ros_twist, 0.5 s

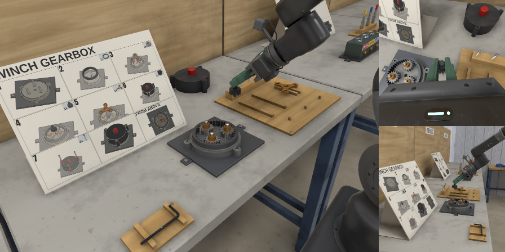R 505 -156 123, 74 20 -65, 26 -97 0, 13. Camera 85 465 464, 59 -59 -55, -73 -68 -6

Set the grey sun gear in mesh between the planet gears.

twist: {linear: {x: -0.048, y: 0.215, z: -0.003}, angular: {x: -0.01, y: 0.00, z: 0.27}}
gripper: {position: 0.000}
